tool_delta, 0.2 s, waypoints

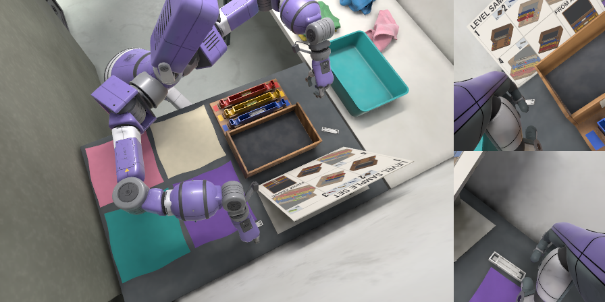R 107 893 9, 0 100 0, 48 0 -88, 16, tips 17 25 106, 17 69 108, 6 44 74, -10 40 66. L 368 801 526, 5 100 3, -41 0 91, 14, tips 17 -26 106, 17 -67 108, 6 -44 74, -10 -40 66. Base. Camera 933, 4 95 32, 100 -4 0

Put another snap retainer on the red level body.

R499508514499500504501t500500500i500500500m500500500r500500500 L500500500500499500501t501500500i500499500m500500499r500500500 B500500500
